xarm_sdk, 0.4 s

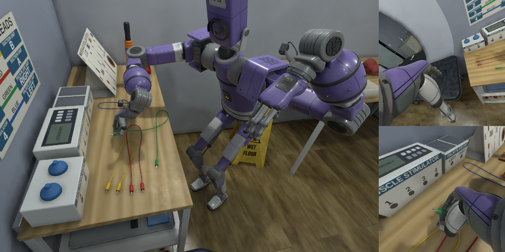R 588 -128 828, 48 29 -83, 2 -95 -31, 1, tips 18 37 105, 18 61 107, 6 45 62, -10 43 56. L 372 389 1165, 0 0 -100, -100 0 0, 96, tips 15 12 123, 21 -106 124, 4 -106 125, -13 -107 122. Base. Camera 828 603 1517, -52 -57 -64, -78 62 8
right.set_servo_cartesian([588.5, -128.4, 827.9, -159.3, -27.2, -8.6])
right.set_gripper_position(5)
right.move_thumb(18.4, 37.3, 105.0)
right.move_index(18.1, 60.8, 106.7)
right.move_middle(6.3, 44.8, 62.2)
right.move_ring(-9.9, 42.9, 56.0)
left.set_servo_cartesian([372.2, 389.4, 1164.6, -180.0, 0.0, -90.0])
left.set_gripper_position(850)
left.move_thumb(15.0, 12.0, 123.1)
left.move_index(21.1, -105.7, 124.2)
left.move_middle(4.0, -106.2, 125.3)
left.move_ring(-12.6, -106.9, 121.5)
base.move(0.0, 0.0, 0.0)

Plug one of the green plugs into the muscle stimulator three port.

right.set_servo_cartesian([633.8, -191.6, 814.5, -154.7, -23.7, -26.9])
right.set_gripper_position(0)
right.move_thumb(19.4, 48.4, 98.9)
right.move_index(20.2, 50.5, 100.4)
right.move_middle(6.3, 44.6, 62.3)
right.move_ring(-9.9, 43.0, 56.0)
left.set_servo_cartesian([372.3, 389.5, 1164.7, -180.0, 0.0, -90.0])
base.move(0.1, -0.2, 0.0)
